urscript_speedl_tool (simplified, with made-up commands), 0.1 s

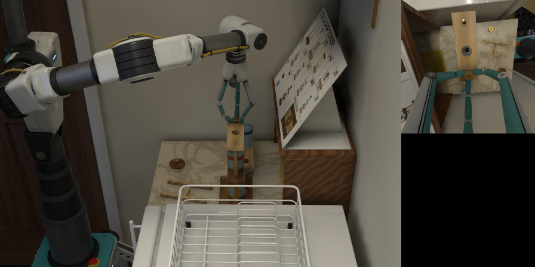R 74 867 1395, 0 100 0, -78 0 63, 17, tips 0 -14 198, 15 8 199, -13 8 199. Base. Camera 1134, -2 55 84, 100 4 0

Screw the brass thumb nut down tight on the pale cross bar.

speedl(in_tool([0.000, 0.000, 0.000, 0.00, 0.00, 0.30]), a=5)
rq_move(190)
set_thumb([0.000, 0.000, 0.000])
set_index([0.000, 0.000, 0.000])
set_middle([0.000, 0.000, 0.000])
set_base([0.000, 0.000, 0.00])
